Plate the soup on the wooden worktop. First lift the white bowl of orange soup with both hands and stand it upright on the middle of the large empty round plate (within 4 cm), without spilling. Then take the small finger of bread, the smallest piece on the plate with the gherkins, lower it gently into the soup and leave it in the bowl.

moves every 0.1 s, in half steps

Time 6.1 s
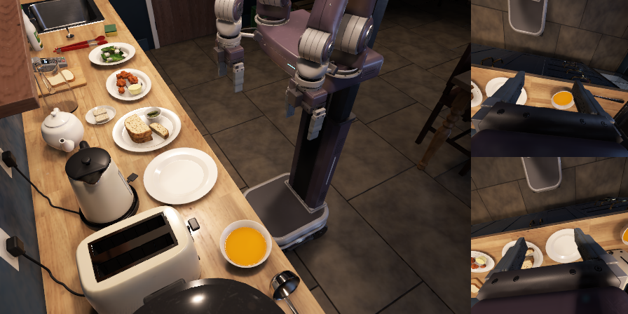C547 R493644464500600500548500412094e515537507 L544643409500600500549500413094e564527441

R501498502 L501498502
R502502504 L501502502
R502512504e500512500 L502510504e500512500
R501524502e501526502 L502522504e501526502
R501534502e501538502 L502534504e502538504
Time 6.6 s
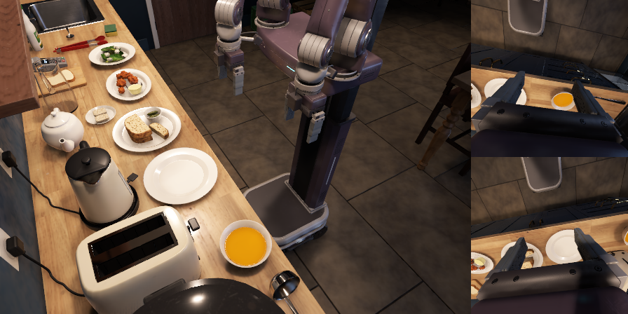C547 R493648464500600500548500412094e515540507 L544647409500600500549500413094e564530440

R501544502e499544498 L501546502e498544496
R501554502e498548494 L499554503e494550490
R501550502e498546496 L499550503e496546495
R501542502e500542500 L501542502e501544502
R502540504e501542502 L502538504e503542503
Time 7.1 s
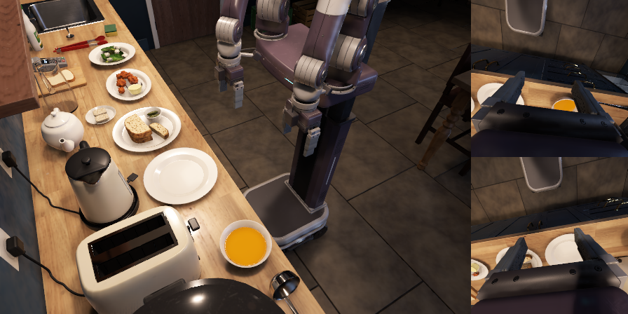C547 R493661464500600500548500412094e515551506 L543660409500600500549500413094e563542439

R502542504e501544502 L502540504e501542502
R500542504e501544502 L502542504e500544500
R499542503e501544502 L501542502e500544500
R501544502e500544500 L501544502e500544500
R501542502e500544500 L501542502e500544500
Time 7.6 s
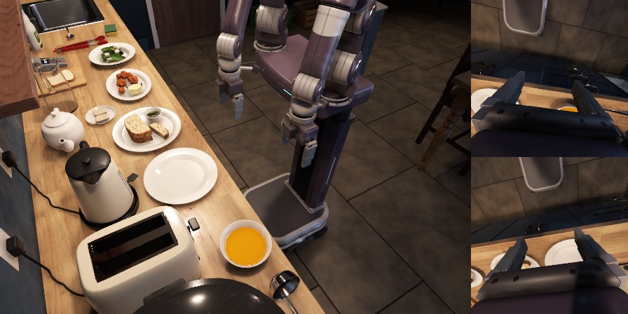C547 R493673464500600501548501412094e515563506 L544672409500600500549500413094e563553439

R501542502e500542500 L501542502e501544502
R501540502e501542502 L502540504e501542502
R502540504e501542502 L502540504e501542502
R502540504e500542500 L501540502e500542500
R501538502e501540502 L501536502e502540504
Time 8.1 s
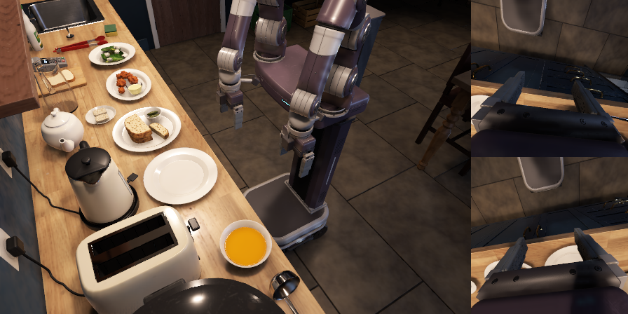C547 R493684464500600500548500412094e515574507 L544683409500600500549500413094e563565439

R501528502e503536507 L501528502e506536510
R501514502e502522506 L502514504e506522508
hold
hold
hold
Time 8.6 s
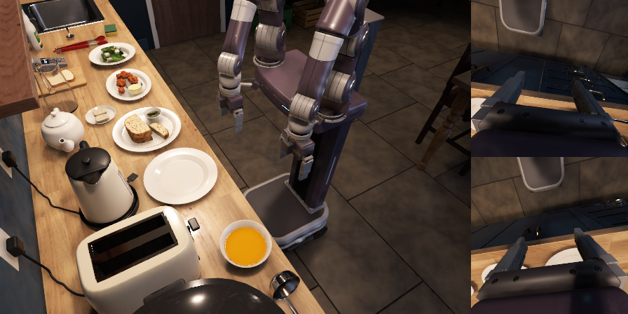C547 R493686464500600500548500412094e515579507 L544686410500600500549500413094e564570441

hold
hold
R503500486496500502497 L496500486500498504497
R504500468491500504491 L491500469499496509489
R506500437484502509500 L485500443501492517500
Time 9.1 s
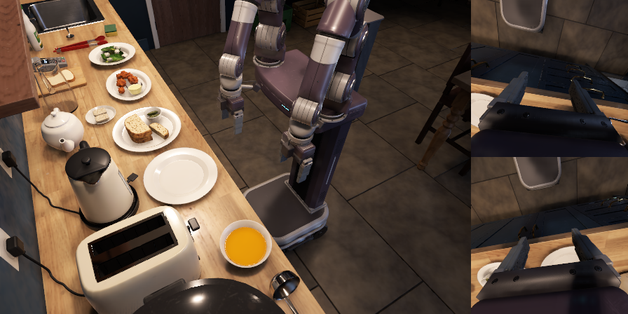C547 R494686461499600498548499412085e515580506 L543686406497600500550502413083e564570439

R509502412479502511492 L478500422501488523491
R511502396475502513500 L477502408500486526500
R510502390473502513493 L475502404498486527492
R512500389473502513500 L473500405499484529500
R513500391473502513492 L473498405499484529492
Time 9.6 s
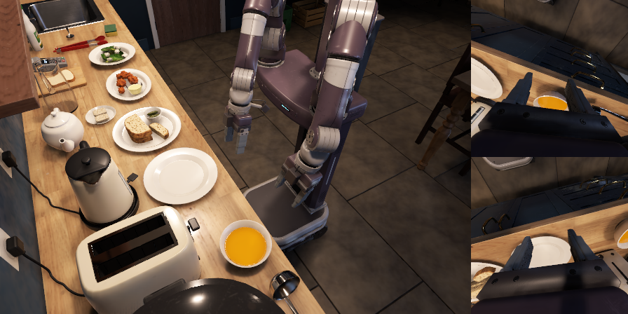C547 R496687431486596476547485413062e519585497 L536687380473596499559516421058e565576424

R512500389471502514500 L475496404499486529500
R512500389471502514493 L475496404499486529491
R510498390471502514500 L475498404499484529500
R511498391471502514492 L475498404499484529492
R511498391471502514500 L474496407499486529500
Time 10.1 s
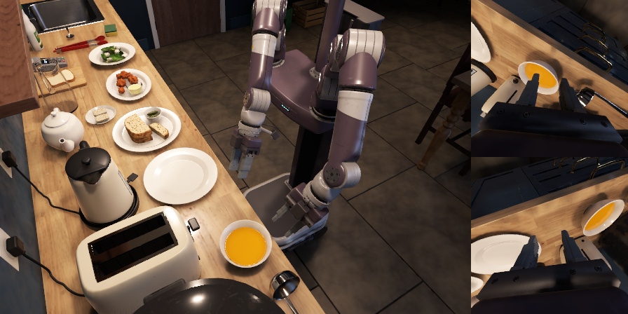C547 R499688402474585455548471417047e523597485 L530687355450587495563532429041e568587409

R513496391472502516494 L476496412500486526497
R512496393474502515500 L483496433500488522500
R511496402475502513497 L489496457500492515500
R507496428478502509500 L494496481
R505494455483500507500 L497496497
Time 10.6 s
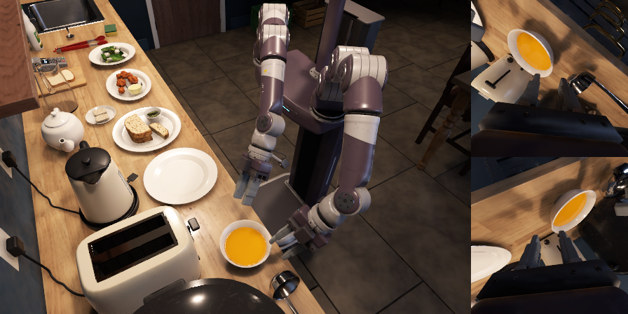C547 R502688378465572440550460423038e527614475 L527687341440579491563541434038e569596400

R502496480
hold
R500496500
hold
hold
hold
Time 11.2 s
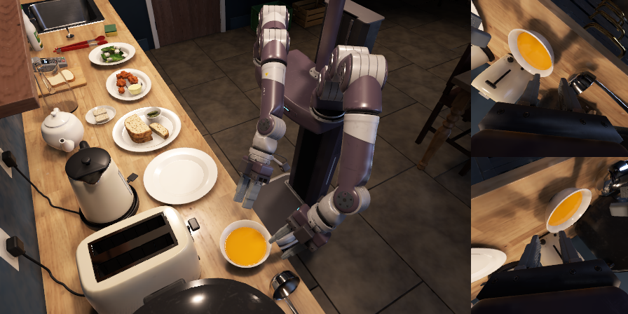C547 R502687375464570438551459424038e528617474 L526686341440579491563541434038e569596400

hold
R500498506 L502496506
R501496508 L502494506
hold
hold
